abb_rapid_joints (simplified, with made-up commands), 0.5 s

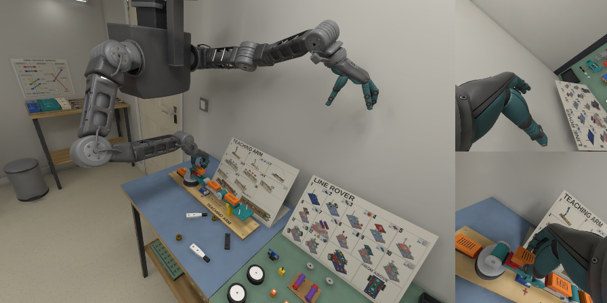R joints 20 38 -80 120 22 -49 8, 235 19 994, 0 0 -100, 29 96 0, 25, tips 15 27 124, 24 66 125, 6 67 125, -10 43 56. L joints 95 -7 -63 27 34 -73 28, 790 54 1452, 14 25 -96, -99 2 -14, 96, tips 15 12 123, 21 -106 124, 4 -106 125, -13 -107 122. Torso joints 624. Base. Camera 771 -719 1591, -40 78 -47, 86 50 10
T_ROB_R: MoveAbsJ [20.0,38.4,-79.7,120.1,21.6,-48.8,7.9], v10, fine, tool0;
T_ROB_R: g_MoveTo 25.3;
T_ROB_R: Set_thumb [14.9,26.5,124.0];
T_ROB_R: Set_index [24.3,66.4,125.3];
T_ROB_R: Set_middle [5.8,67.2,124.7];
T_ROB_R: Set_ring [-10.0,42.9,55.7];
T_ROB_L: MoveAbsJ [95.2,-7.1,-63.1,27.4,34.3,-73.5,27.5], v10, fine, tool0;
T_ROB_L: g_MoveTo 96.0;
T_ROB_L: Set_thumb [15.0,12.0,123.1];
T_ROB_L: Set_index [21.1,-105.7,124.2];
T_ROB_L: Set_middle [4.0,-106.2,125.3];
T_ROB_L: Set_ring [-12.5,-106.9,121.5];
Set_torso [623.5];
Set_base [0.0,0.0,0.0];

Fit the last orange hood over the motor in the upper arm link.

T_ROB_R: MoveAbsJ [19.2,37.8,-80.7,117.4,18.6,-46.4,9.2], v40, fine, tool0;
T_ROB_R: g_MoveTo 10.6;
T_ROB_R: Set_thumb [18.3,52.5,115.1];
T_ROB_R: Set_index [22.3,52.1,121.1];
T_ROB_R: Set_middle [6.2,56.1,119.8];
T_ROB_R: Set_ring [-9.9,42.9,55.6];
T_ROB_L: MoveAbsJ [95.3,-7.2,-63.1,27.1,34.3,-73.4,27.4], v10, fine, tool0;
T_ROB_L: Set_thumb [15.0,11.9,123.1];
T_ROB_L: Set_index [21.1,-105.6,124.2];
